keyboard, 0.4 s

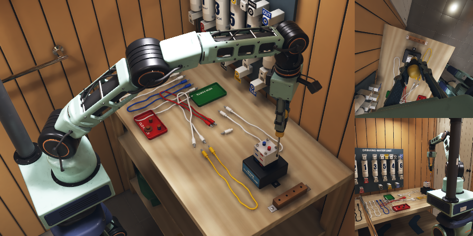R 224 879 853, 1 100 0, -46 0 -89, 28. Base. Camera 2037, -6 70 71, 100 9 0

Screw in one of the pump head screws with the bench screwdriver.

> r28 w45 q16 x28
